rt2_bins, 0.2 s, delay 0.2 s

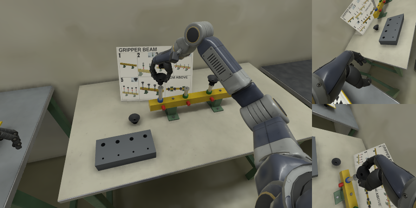R 622 -156 246, 6 1 -100, 70 71 5, 31, tips 15 24 124, 24 69 125, 6 69 125, -10 42 56, -22 41 51. L 422 381 192, 0 0 -100, -77 64 0, 52, tips 15 -13 124, 24 -81 125, 6 -80 125, -10 -40 66, -21 -39 60. Base. Head -13 45. Camera 113 -17 617, 69 -16 -71, -23 -97 0

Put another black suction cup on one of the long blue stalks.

0 127 128 126 128 128 128 210 128 128 128 128 128 128 128 128 128 128 128 128 128 128 128 128 128 128 128 128 128 117 128 128 128 128 128 128 128 128 128 128 128 128 128 128 128 128 128 128 128 128
